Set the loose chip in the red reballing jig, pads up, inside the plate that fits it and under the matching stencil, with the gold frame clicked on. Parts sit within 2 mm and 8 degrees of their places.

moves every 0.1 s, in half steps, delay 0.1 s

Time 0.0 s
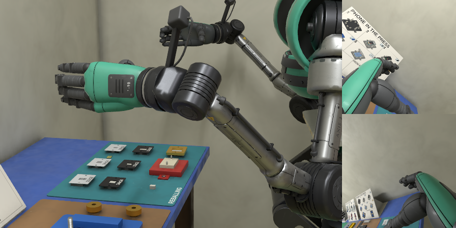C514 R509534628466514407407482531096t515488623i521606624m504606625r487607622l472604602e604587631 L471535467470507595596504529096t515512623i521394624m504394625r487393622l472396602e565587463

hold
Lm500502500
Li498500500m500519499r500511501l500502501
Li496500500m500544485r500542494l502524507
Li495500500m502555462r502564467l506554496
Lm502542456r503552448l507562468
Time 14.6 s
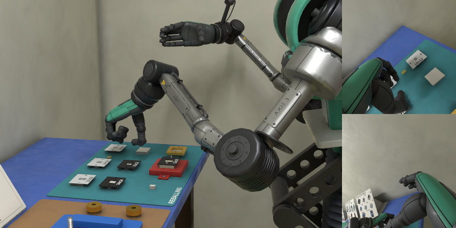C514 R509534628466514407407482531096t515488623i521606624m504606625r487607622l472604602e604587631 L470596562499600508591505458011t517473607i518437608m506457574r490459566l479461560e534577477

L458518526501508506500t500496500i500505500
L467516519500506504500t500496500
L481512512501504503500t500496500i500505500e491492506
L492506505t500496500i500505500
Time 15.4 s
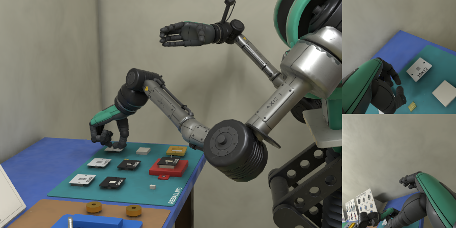C514 R509534628466514407407482531096t515488623i521606624m504606625r487607622l472604602e604587630 L463599566496600508588507453000t518464607i519448608m506457574r490459566l479461560e531575481

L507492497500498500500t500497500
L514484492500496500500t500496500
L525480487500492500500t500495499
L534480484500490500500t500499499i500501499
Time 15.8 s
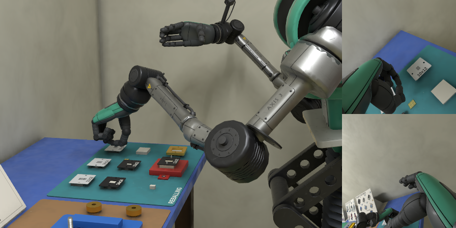C514 R509534628466514407407482531096t515488623i521606624m504606625r487607622l472604602e604587630 L465597565496600508589507455000t518461607i519448608m506457574r490459566l479461560e531575480

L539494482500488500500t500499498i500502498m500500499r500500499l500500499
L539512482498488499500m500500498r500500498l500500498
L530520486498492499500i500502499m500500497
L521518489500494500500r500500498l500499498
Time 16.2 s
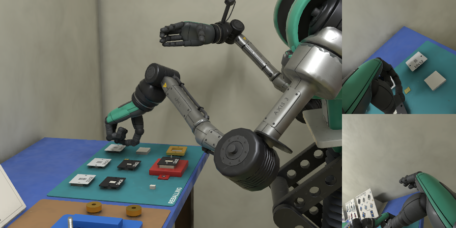C514 R509534628466514407407482531096t515488623i521606624m504606625r487607622l472604602e604587630 L473598561495600508593507463000t517461606i519449607m506457572r490459564l479461558e536578476

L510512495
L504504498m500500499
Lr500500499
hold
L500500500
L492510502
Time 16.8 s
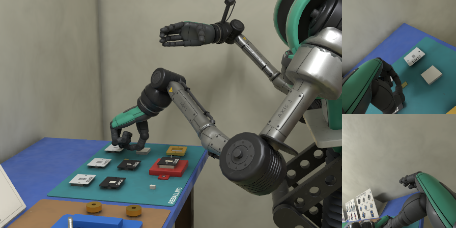C514 R509534628466514407407482531096t515488623i521606624m504606625r487607622l472604602e604587630 L474599560495600508593507465000t517461606i519449608m506457570r490459563l478460557e538579475

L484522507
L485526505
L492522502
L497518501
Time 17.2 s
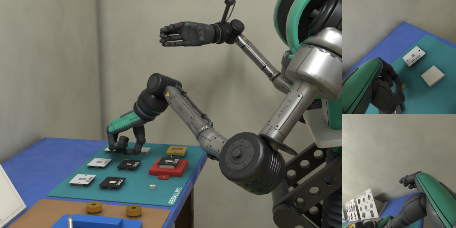C514 R509534628466514407407482531096t515488623i521606624m504606625r487607622l472604602e604587630 L472604561495600508593507465000t517461606i519449608m506457570r490459562l478460557e538579476

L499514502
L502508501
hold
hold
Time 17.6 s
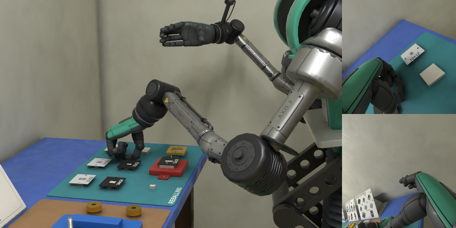C514 R509534628466514407407482531096t515488623i521606624m504606625r487607622l472604602e604587630 L472606561495600508593507464000t517461606i519449608m506457570r490459562l478460557e539580476

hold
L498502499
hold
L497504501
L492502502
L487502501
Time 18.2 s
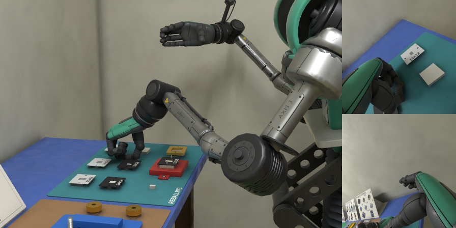C514 R509534628466514407407482531096t515488623i521606624m504606625r487607622l472604602e604587630 L471606561495600508593507465000t517461605i519449607m506457570r490459562l478460557e538580476

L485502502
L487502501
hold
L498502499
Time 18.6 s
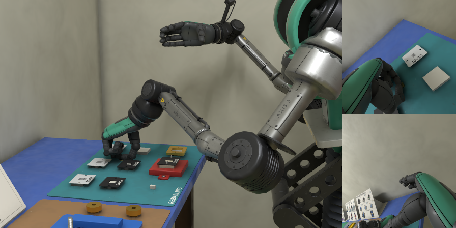C514 R509534628466514407407482531096t515488623i521606624m504606625r487607622l472604602e604587630 L469606562495600508593507465000t517461605i519449607m506457570r490459562l478460557e537579477

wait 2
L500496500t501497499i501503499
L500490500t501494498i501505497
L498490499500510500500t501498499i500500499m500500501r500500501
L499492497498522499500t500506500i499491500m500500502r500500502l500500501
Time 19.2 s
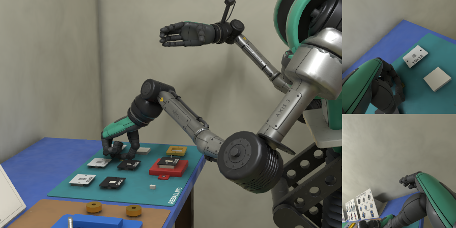C514 R509534628466514407407482531096t515488623i521606624m504606625r487607622l472604602e604587630 L469605562495600508593507464000t518460606i520450607m506457570r490459562l478460557e537579477

L499494497499532497500t500510500i498486500l500501503
L501494498501536498500t500511501i498487500m500500502r500500502
L501494498501538498500i499492501m500500502r500500502l500500501
L501494498501538498500l501500500
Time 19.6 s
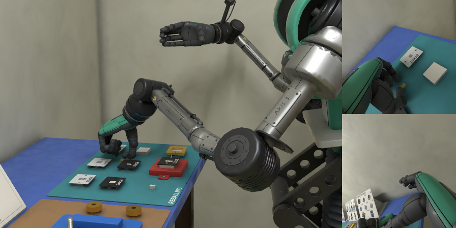C514 R509534628466514407407482531096t515488623i521606624m504606625r487607622l472604602e604587630 L469604561498600508582506443009t518470606i518436607m506457573r490459565l478461559e534576473

L501494498501538498500
L501494498499538497500
L501494498499536497500
L502494497501536498500
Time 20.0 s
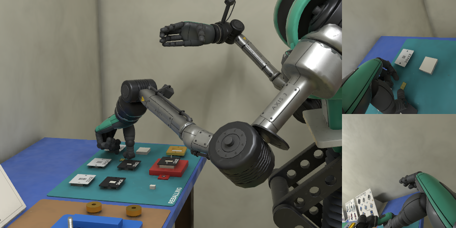C514 R509534628466514407407482531096t515488623i521606624m504606625r487607622l472604602e604587630 L469603561501600507565504424011t518472606i518434608m506457574r490459566l479461559e532573471

L502494497501538498500
L501494498499538497500
L500496500499538497500
L500494500501538498500
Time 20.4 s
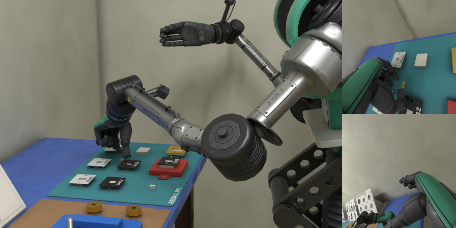C514 R509534628466514407407482531096t515488623i521606624m504606625r487607622l472604602e604587630 L470602560505600505539503408011t518472606i518434608m506457574r490459566l479461559e527569472

L501494498501538498500
L501494498499536497500
L501494498499536497500
L503496499499538497500
